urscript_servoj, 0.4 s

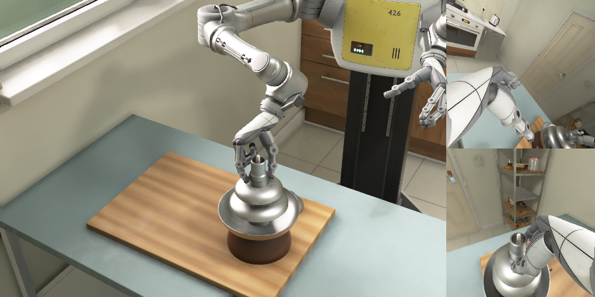R joints 86 46 -71 81 -131 79 -60, 799 -130 232, 42 30 -86, 59 -81 0, 28, tips 13 18 134, 16 76 136, 7 49 68, -11 47 60. L joints 59 59 -27 144 -145 105 -31, 555 154 347, 72 -57 -39, -59 -80 8, 104, tips 9 10 133, 25 -112 135, 7 -113 135, -11 -113 131. Torso joints 684. Base. Camera 1808 279 1086, -73 -36 -58, -41 91 -4
servoj([1.5082, 0.7956, -1.2336, 1.4075, -2.2817, 1.3831, -1.0464]) # right
rq_move(186) # right
set_thumb([0.013, 0.018, 0.134]) # right
set_index([0.016, 0.076, 0.136]) # right
set_middle([0.007, 0.049, 0.068]) # right
set_ring([-0.011, 0.047, 0.060]) # right
servoj([1.0318, 1.0302, -0.4741, 2.5195, -2.5315, 1.8413, -0.5482]) # left
rq_move(0) # left
set_thumb([0.009, 0.010, 0.133]) # left
set_index([0.025, -0.112, 0.135]) # left
set_middle([0.007, -0.113, 0.135]) # left
set_ring([-0.011, -0.113, 0.131]) # left
set_torso([0.684])
set_base([0.000, 0.000, 0.0000])

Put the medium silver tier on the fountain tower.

servoj([1.5015, 0.7931, -1.2373, 1.4085, -2.2878, 1.3792, -1.0397]) # right
rq_move(223) # right
set_thumb([0.012, 0.029, 0.133]) # right
set_index([0.018, 0.065, 0.134]) # right
set_middle([0.007, 0.048, 0.068]) # right
servoj([1.0315, 1.0300, -0.4744, 2.5188, -2.5321, 1.8405, -0.5485]) # left
set_base([0.000, 0.000, 0.0001])
